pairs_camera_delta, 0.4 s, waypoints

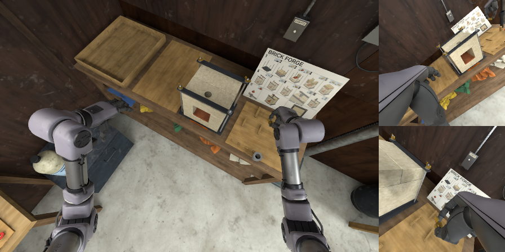R 375 -20 749, -9 32 94, 26 -91 33, 4, tips 14 32 125, 21 57 125, 5 46 62, -12 43 56, -28 40 51. L -271 -7 619, 0 36 93, -50 81 -32, 96, tips 15 25 117, 27 -118 116, 5 -119 117, -17 -119 114, -42 -113 95. Base. Head 0 68. Camera 934, 0 -37 -93

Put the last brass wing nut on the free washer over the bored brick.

R: position x=-90 y=-65 z=-55 rotation rx=-0.2 ry=-9.2 rz=-23.4 grip=-4 thumb thumb_x=+3 thumb_y=+13 thumb_z=-3 index index_x=-1 index_y=-11 index_z=-5 middle middle_x=+0 middle_y=+0 middle_z=+0 ring ring_x=+0 ring_y=+0 ring_z=+0 little little_x=+0 little_y=+0 little_z=+0 | L: position x=+0 y=+0 z=+0 thumb thumb_x=+0 thumb_y=+0 thumb_z=+0 index index_x=+0 index_y=-1 index_z=-1 middle middle_x=+0 middle_y=-1 middle_z=+1 ring ring_x=+0 ring_y=+0 ring_z=+0 little little_x=+0 little_y=-2 little_z=-1 | base forward=+0 left=+0 turn_left=+0.0
